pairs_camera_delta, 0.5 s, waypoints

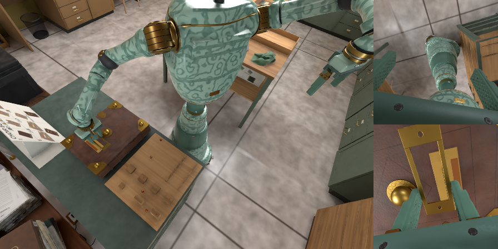R -475 71 951, -9 53 84, -58 66 -48, 43. L 466 -128 618, -9 55 83, -91 31 -29, 110. Base. Camera 1008, 8 -54 -84

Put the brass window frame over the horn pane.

R: position x=-44 y=+2 z=+14 rotation rx=-0.4 ry=-0.1 rz=+0.0 grip=-10 | L: position x=+0 y=+0 z=+0 rotation rx=-0.1 ry=+0.0 rz=+0.0 | base forward=+0 left=+0 turn_left=+0.0
